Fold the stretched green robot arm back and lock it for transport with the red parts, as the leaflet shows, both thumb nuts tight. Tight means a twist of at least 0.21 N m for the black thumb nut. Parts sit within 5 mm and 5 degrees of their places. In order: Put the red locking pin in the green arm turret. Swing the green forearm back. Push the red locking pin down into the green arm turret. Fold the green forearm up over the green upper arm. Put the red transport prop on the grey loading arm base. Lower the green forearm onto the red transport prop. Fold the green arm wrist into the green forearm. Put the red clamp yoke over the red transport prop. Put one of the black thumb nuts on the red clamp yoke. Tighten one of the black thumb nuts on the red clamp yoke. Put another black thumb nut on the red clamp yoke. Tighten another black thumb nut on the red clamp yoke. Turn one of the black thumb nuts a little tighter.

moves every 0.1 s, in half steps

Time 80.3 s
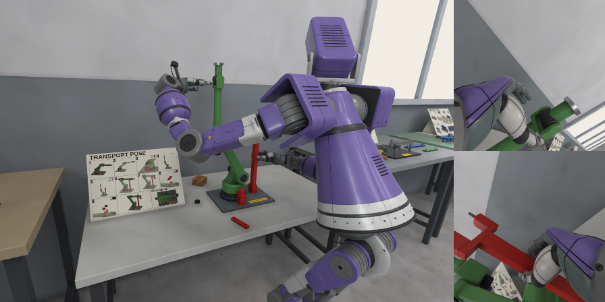C517 R543598556410497457457501590024t512528624i521566625m504566625r490543556e642597496 L475504523590499544544500410073t515497624i524410625m506410625r490460566e476554433

R502522501
R500514500
R498506499
hold
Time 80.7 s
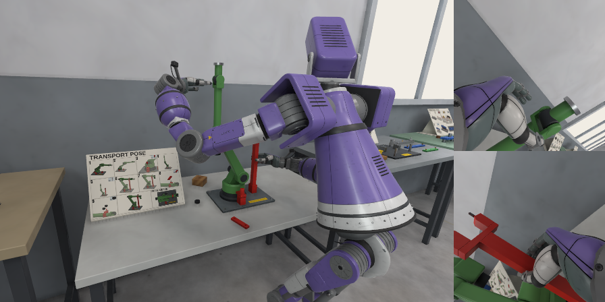C517 R543602556410497457457501590024t513528624i522566625m504566625r490543556e640597495 L475504523590499544544500410073t515497624i524410625m506410625r490460566e476554433

hold
Rt505532488i499483494m501484493
Rt501511497i500494498m500494498
R500502500t500499500i500501500m499500500
Rt500499500m499501500
Rt500499500i499502500m500502500
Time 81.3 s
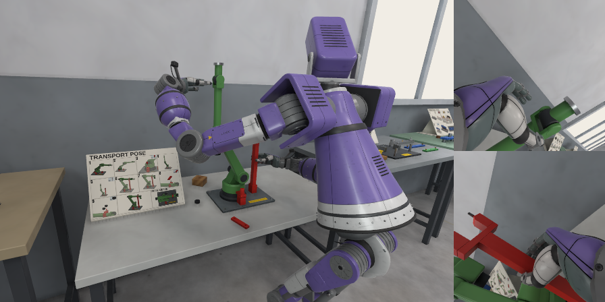C517 R543602556410497457457501590028t513525625i522568625m504568625r490543556e640597495 L475504523590499544544500410073t515497624i524410625m506410625r490460566e476554433

Rt500499500i499502500m500502500
Rt500494499i500506500m500506500r500499502
Rt501488499i501511500m501511500r500499505
Rt501492500i502508500m501508500r500499505
